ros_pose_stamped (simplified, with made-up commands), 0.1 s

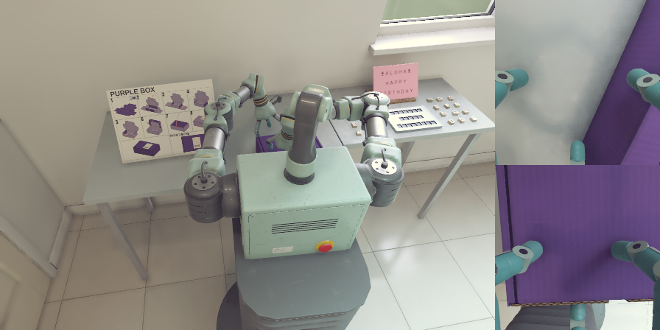R 436 -61 885, 35 3 -94, -40 -90 -18, 81, tips 0 -49 147, 41 23 147, -43 25 147. L 610 -44 847, -14 -29 -95, -45 -83 32, 110, tips 0 63 146, 55 -31 147, -55 -32 147. Base. Camera -431 154 1724, 69 -6 -72, -10 -99 -2
right_pose: {position: {x: 0.4364, y: -0.0606, z: 0.8852}, orientation: {x: -0.960, y: 0.217, z: -0.171, w: 0.054}}
right_gripper: {position: 0.0808}
right_thumb: {thumb_x: 0.0000, thumb_y: -0.0485, thumb_z: 0.1468}
right_index: {index_x: 0.0411, index_y: 0.0235, index_z: 0.1470}
right_middle: {middle_x: -0.0427, middle_y: 0.0248, middle_z: 0.1467}
left_pose: {position: {x: 0.6104, y: -0.0436, z: 0.8468}, orientation: {x: 0.957, y: -0.240, z: -0.031, w: 0.161}}
left_gripper: {position: 0.1104}
left_thumb: {thumb_x: 0.0000, thumb_y: 0.0632, thumb_z: 0.1462}
left_index: {index_x: 0.0547, index_y: -0.0313, index_z: 0.1465}
left_middle: {middle_x: -0.0550, middle_y: -0.0316, middle_z: 0.1468}
base: {forward: 0.0000, left: 0.0000, turn_left: 0.000}

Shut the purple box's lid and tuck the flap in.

right_pose: {position: {x: 0.4422, y: -0.0586, z: 0.8860}, orientation: {x: -0.957, y: 0.226, z: -0.172, w: 0.053}}
right_gripper: {position: 0.0798}
right_thumb: {thumb_x: 0.0000, thumb_y: -0.0483, thumb_z: 0.1468}
right_index: {index_x: 0.0412, index_y: 0.0232, index_z: 0.1468}
right_middle: {middle_x: -0.0407, middle_y: 0.0237, middle_z: 0.1467}
left_pose: {position: {x: 0.6104, y: -0.0434, z: 0.8466}, orientation: {x: 0.957, y: -0.240, z: -0.031, w: 0.161}}
left_gripper: {position: 0.1103}
left_thumb: {thumb_x: 0.0000, thumb_y: 0.0629, thumb_z: 0.1462}
left_index: {index_x: 0.0547, index_y: -0.0314, index_z: 0.1464}
left_middle: {middle_x: -0.0556, middle_y: -0.0316, middle_z: 0.1467}
base: {forward: -0.0001, left: 0.0001, turn_left: 0.000}
